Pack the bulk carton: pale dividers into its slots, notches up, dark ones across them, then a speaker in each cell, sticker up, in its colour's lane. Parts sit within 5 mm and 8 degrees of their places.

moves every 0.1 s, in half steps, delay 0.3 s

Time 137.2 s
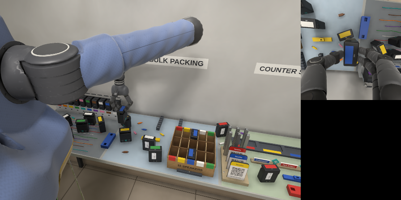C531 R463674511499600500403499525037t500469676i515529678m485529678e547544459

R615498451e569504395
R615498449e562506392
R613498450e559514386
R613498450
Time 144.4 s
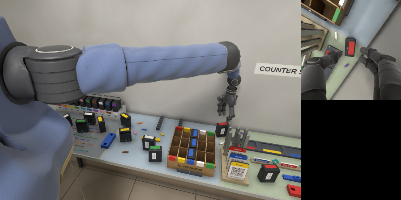C531 R627689511499600500483500599050t500463677i515536678m485535678e569559426

R495518495
R493540493
R493552493
R495554493
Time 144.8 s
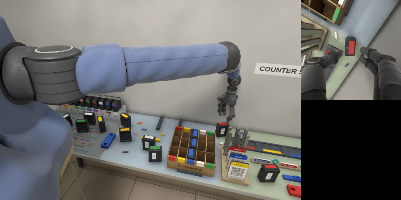C531 R626690511500600500483500599050t500463677i515536678m485535678e568560426

R497542492
R497528496
R495510497
R495500497
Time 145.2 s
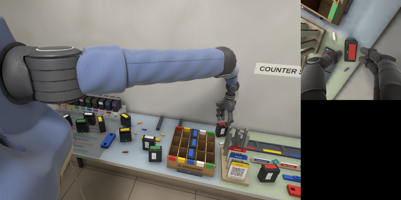C531 R626702510500600500483500598050t500463677i515536678m485535678e566567429

hold
hold
Rt500504500i500495500m500495500
Rt500505500i500494500
